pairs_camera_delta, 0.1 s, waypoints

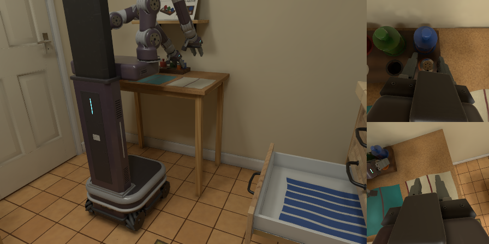R 94 -436 1601, 33 49 81, 86 19 -47, 38. L -25 -422 1873, 41 50 76, 79 23 -57, 51. Base. Camera 1167, -2 -92 -38

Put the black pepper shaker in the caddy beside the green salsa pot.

R: position x=+0 y=+0 z=+0 | L: position x=-1 y=+0 z=+0 rotation rx=+0.1 ry=-0.3 rz=-0.6 | base forward=+0 left=+0 turn_left=+0.0
